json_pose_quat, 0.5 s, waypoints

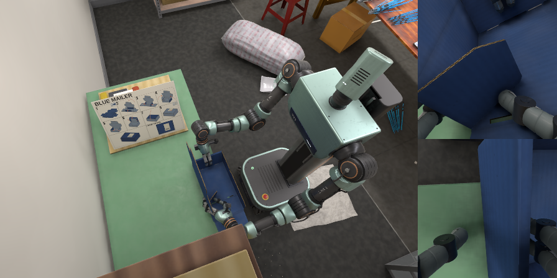R 534 -120 792, -3 30 -95, -2 95 30, 52, tips 0 -30 145, 12 39 147, -12 39 147. L 577 103 783, 23 -87 -44, -87 2 -49, 46, tips 0 20 141, 12 -48 146, -12 -37 146. Base. Camera 695 320 2038, -16 -40 -90, -94 33 2
{"right": {"position": [0.534, -0.120, 0.792], "rotation": [0.014, 0.010, -0.988, -0.151], "gripper": 0.052, "thumb": [0.000, -0.030, 0.145], "index": [0.012, 0.039, 0.147], "middle": [-0.012, 0.039, 0.147]}, "left": {"position": [0.577, 0.103, 0.783], "rotation": [0.191, 0.495, -0.688, 0.494], "gripper": 0.046, "thumb": [0.000, 0.020, 0.141], "index": [0.012, -0.048, 0.146], "middle": [-0.012, -0.037, 0.146]}, "base": [0.000, 0.000, 0.000]}

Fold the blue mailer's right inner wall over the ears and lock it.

{"right": {"position": [0.541, -0.108, 0.779], "rotation": [0.018, 0.011, -0.989, -0.144], "gripper": 0.042, "thumb": [0.000, -0.020, 0.145], "index": [0.012, 0.038, 0.147], "middle": [-0.012, 0.038, 0.147]}, "left": {"position": [0.574, 0.105, 0.768], "rotation": [0.185, 0.494, -0.695, 0.489], "gripper": 0.061, "thumb": [0.000, 0.038, 0.145], "index": [0.012, -0.043, 0.146], "middle": [-0.012, -0.036, 0.146]}}
